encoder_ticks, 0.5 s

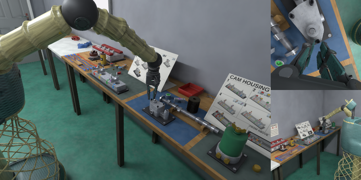R joints 124 27 22 80 -42 -54 -38, 873 -348 95, 1 0 -100, -83 56 -1, 18. Torso joints 654. Base. Camera 336 -1075 641, 43 75 -49, 87 -49 2
3458,2357,2293,2962,1570,1437,1615,18,654,0,0,2048

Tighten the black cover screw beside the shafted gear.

3435,2450,2411,3010,1415,1381,990,14,653,0,0,2048
